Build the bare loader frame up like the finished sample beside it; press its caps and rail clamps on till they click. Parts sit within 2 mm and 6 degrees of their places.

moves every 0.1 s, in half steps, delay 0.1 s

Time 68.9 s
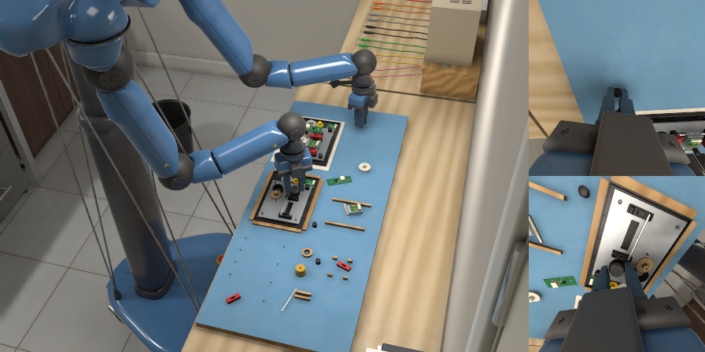C544 R499836582500600501403500475029e424792559 L553841657500600500445500416012e473786655

R496476448500444500500 L449438455500518500500
R491484414500434500500 L430456435500518500500
R489492389500434500500 L413478420500518500500
R489498380499430499500 L406494416500518503500
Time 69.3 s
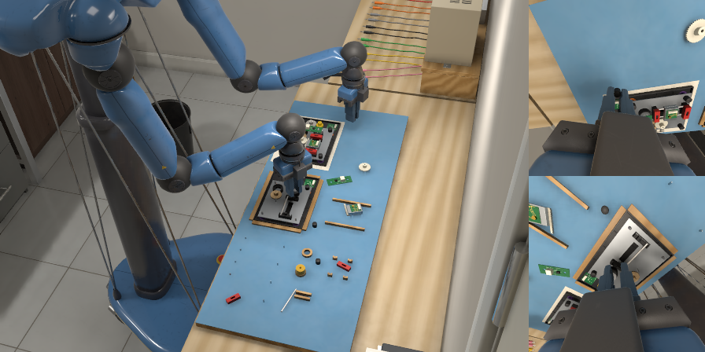C544 R498831571499600501418500443016e422793556 L543831648500600500437500423012e465790653

R489500383499426499500 L407500417500516503500
R491500387497424500500 L409502416499516501500
R492500389497424500500 L409502416499516501500
R491500387500424500500 L406502416499516501500
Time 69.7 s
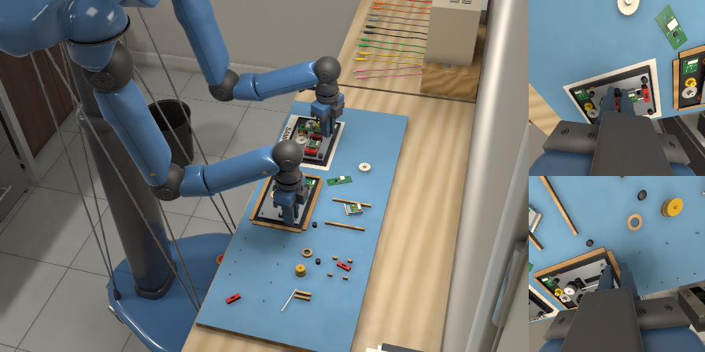C544 R495831545500600501460500408016e419793551 L523830629500600501427501432012e449794650

R489500386500424500500 L406500416499516501500
R489500386497424500500 L407500415499516501500
R492500386497424500500 L409502416499516501500
R493504384499426499500 L412508419499516501500
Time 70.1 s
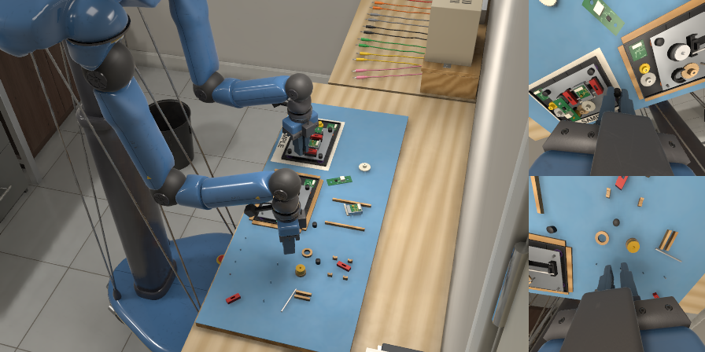C544 R493831517499600501524501403016e422792543 L500830609500600501418500442012e437795652

R494510387499426499500 L421514427499514501500
R492522407497428500500 L442524448499514501500
R495532434497432500500 L466530469499512501500
R498532463499446499500 L485524487
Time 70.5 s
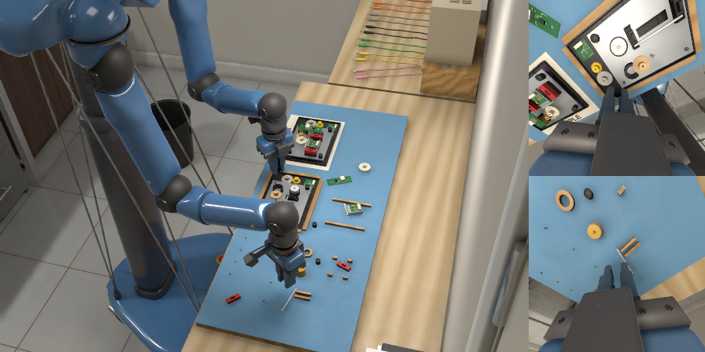C544 R491835495500600500572501430016e425791536 L485834595500600501412500452012e435795654

R499528486499464499500 L496514496499502499500
R500520497499482501500 L500508500
R500510500499494501500 L500504500
R500506500 L500502500
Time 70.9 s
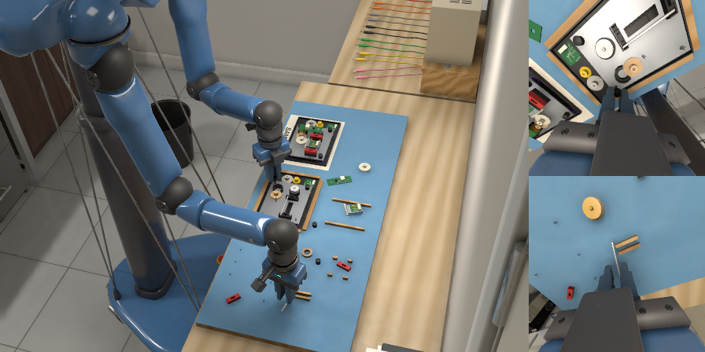C544 R491840491499600500586500449016e425790536 L484837594500600500411500453012e434795654

R500506500
hold
hold
hold
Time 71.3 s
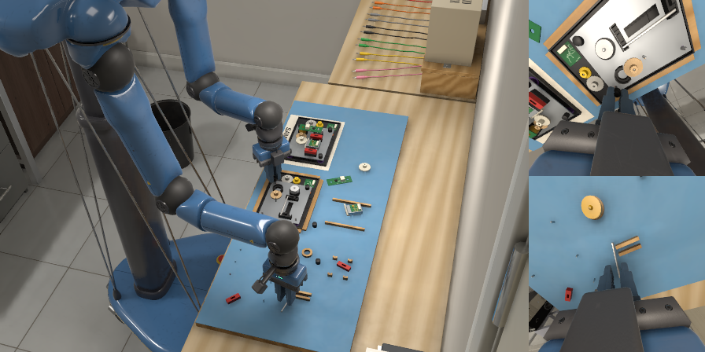C544 R491841491499600500586500449016e425791536 L484837594500600500412500453012e434795654

R500502500
R500506500501500499500 L501500501
R500508500 L501502501
R500510500 L501504501
R501508501 L500506500
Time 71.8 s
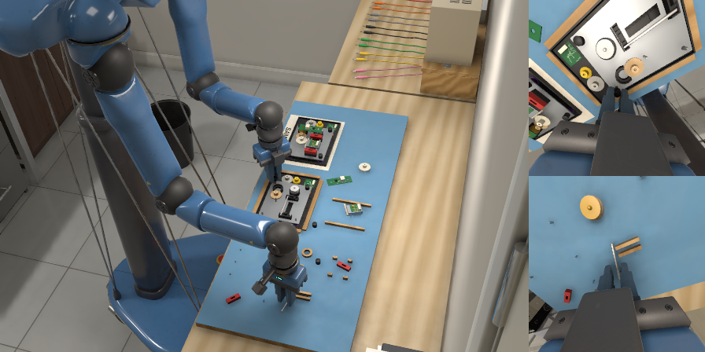C544 R491842491500600500586500449016e425791536 L484837594500600500412500453012e434795654

R501508501 L500508500
R500508500 L500508500
R500508500 L500510500
hold
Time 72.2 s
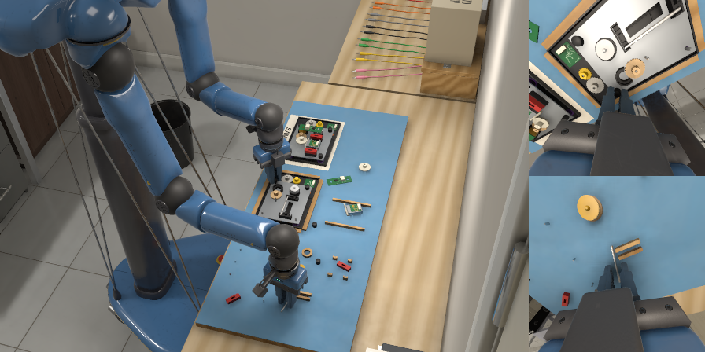C544 R491844491500600500586500449016e425791536 L484839594500600500412500453012e434795654

R500502500 L499502501
hold
L500500500
hold
L500500500499500501510
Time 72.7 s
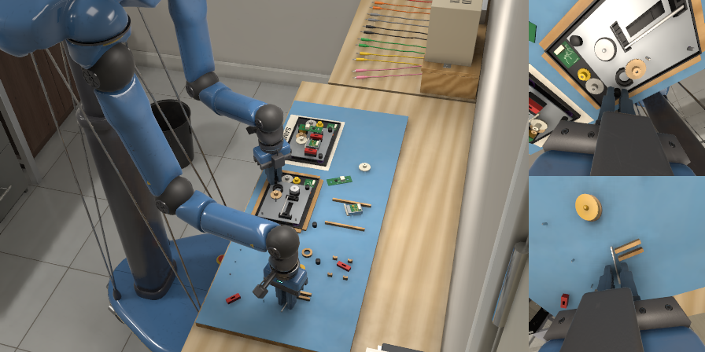C544 R491845491500600500586500449016e425791536 L484840594500600500412500453012e434795655

L500500500499500501506
hold
hold
hold
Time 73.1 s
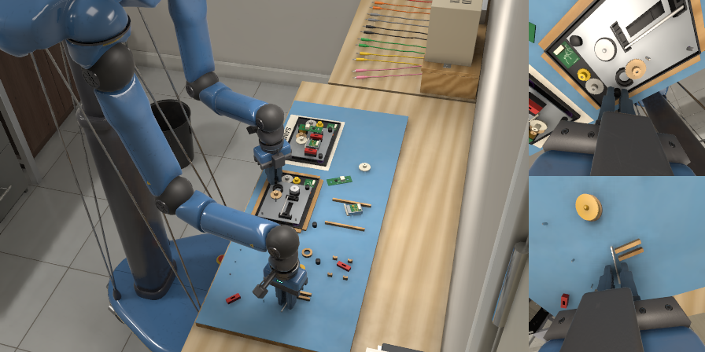C544 R491845491500600500586500449016e425791536 L484840594499600500412499453018e434795655

hold
L500496500
L500490500
L500486500
L500486500
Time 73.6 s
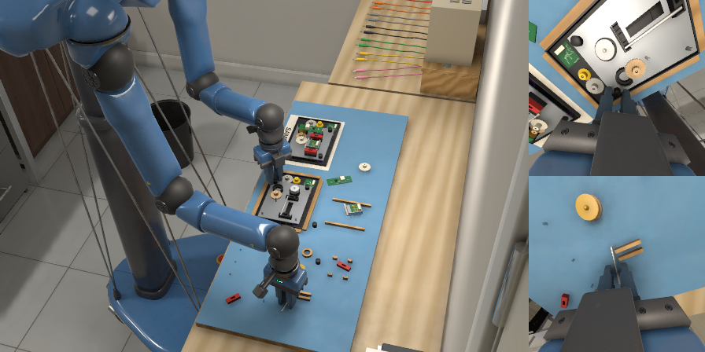C544 R491845491500600500586500449016e425791536 L484839594500600499412499453018e434795654

L500490500
hold
hold
L499498501501500501482
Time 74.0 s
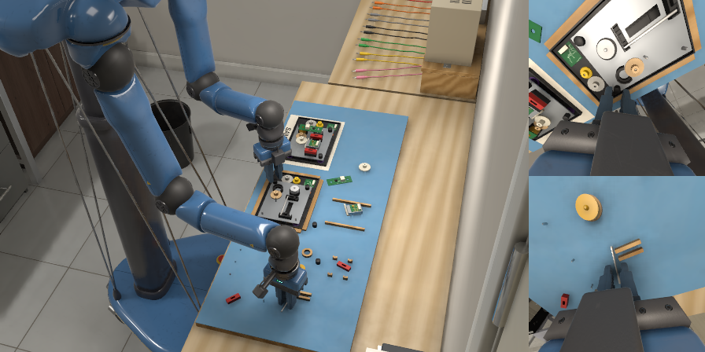C544 R491845491500600500586500449016e425791536 L484837594500600499412499453018e434795654

hold
L499500499
hold
L500500500
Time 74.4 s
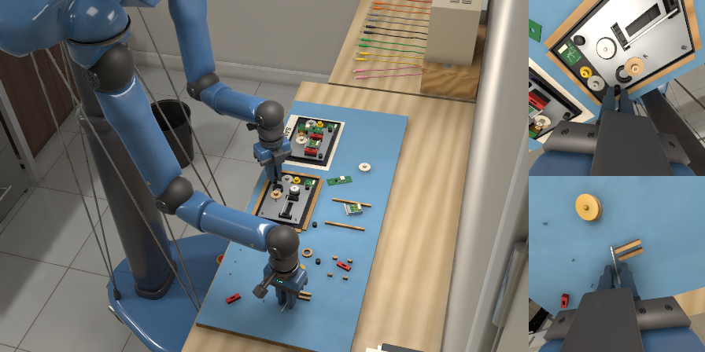C544 R491845491500600500586500449016e425791536 L484837594499600500412499453004e434795654

hold
hold
L500504500
L500510500
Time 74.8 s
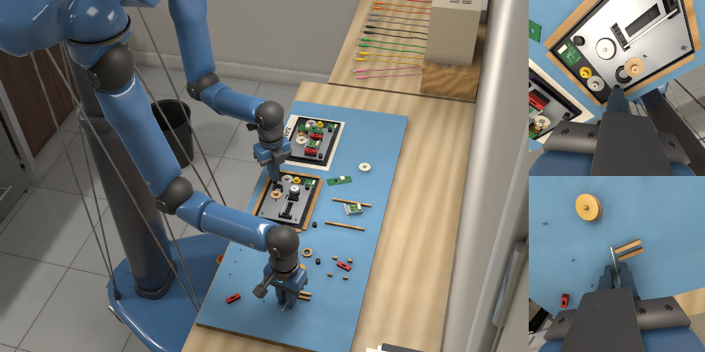C544 R491845491500600500586500449016e425791536 L484837594499600500412499453000e434795654

L500512500
L500510500
L499516501
L499520501
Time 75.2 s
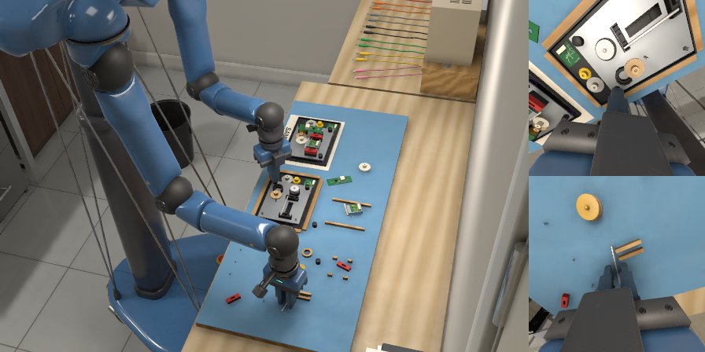C544 R491845492500600500586500449016e425791536 L484838594499600500412499453000e434795654

L499524501
L499526501
L499528501
L499528501501500501500
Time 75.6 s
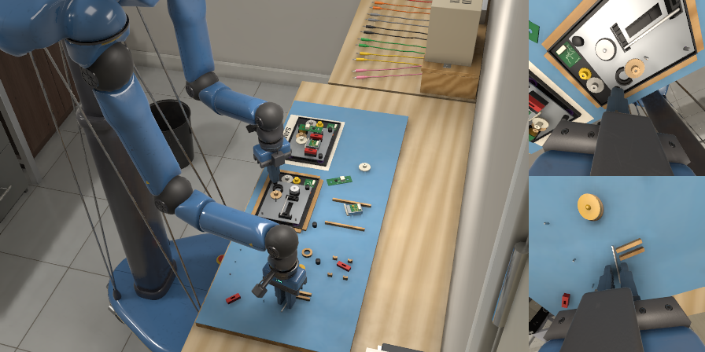C544 R491845492500600500586500449016e425790536 L484839594500600499412500453000e434795654

hold
hold
L499514501
R503500497500500500484 L499502501
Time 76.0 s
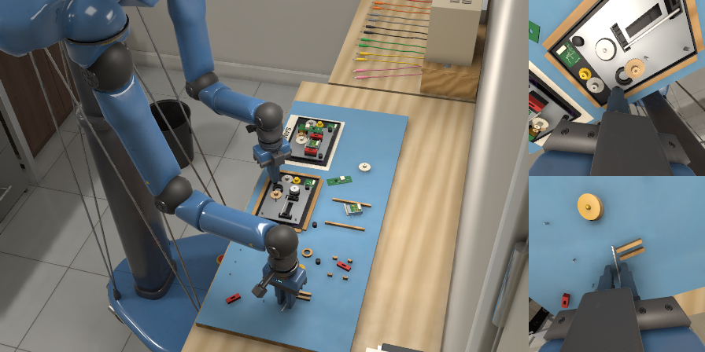C544 R491845492500600500586500449016e425791536 L484838594500600499412500453000e434795654

L499500501
hold
hold
hold
